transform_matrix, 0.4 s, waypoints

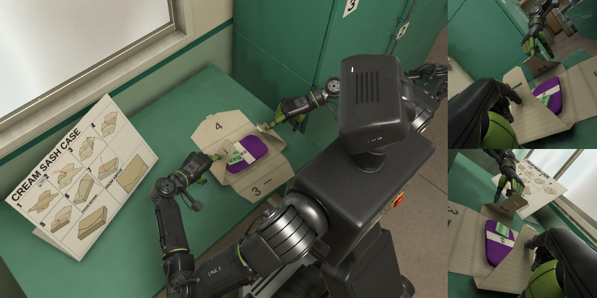R 376 -198 876, 19 36 -91, 43 81 41, 70, tips 15 -12 123, 15 102 125, 6 44 75, -10 40 66, -22 39 60. L 423 83 866, 7 -53 -85, -11 84 -53, 51, tips 15 -2 124, 15 -92 125, 6 -44 75, -10 -40 66, -22 -39 59. Base. Camera -113 535 2028, 41 -38 -83, -69 -72 0
right matrix: -0.884 0.427 0.190 0.376 0.467 0.805 0.365 -0.198 0.003 0.411 -0.912 0.876; gripper: 0.070; thumb: 0.015 -0.012 0.123; index: 0.015 0.102 0.125; middle: 0.006 0.044 0.075; ring: -0.010 0.040 0.066; little: -0.022 0.039 0.060
left matrix: -0.992 -0.109 0.068 0.423 -0.129 0.839 -0.529 0.083 0.000 -0.534 -0.846 0.866; gripper: 0.051; thumb: 0.015 -0.002 0.124; index: 0.015 -0.092 0.125; middle: 0.006 -0.044 0.075; ring: -0.010 -0.040 0.066; little: -0.022 -0.039 0.059
base: 0.000 0.000 0.000

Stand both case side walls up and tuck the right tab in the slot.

right matrix: -0.923 0.333 0.193 0.385 0.385 0.805 0.452 -0.168 -0.005 0.491 -0.871 0.851; thumb: 0.016 -0.011 0.124; index: 0.015 0.105 0.124; ring: -0.010 0.040 0.067; little: -0.021 0.039 0.059
left matrix: -0.992 -0.101 0.079 0.420 -0.128 0.778 -0.615 0.058 0.001 -0.620 -0.785 0.849; middle: 0.006 -0.044 0.074; little: -0.021 -0.039 0.060
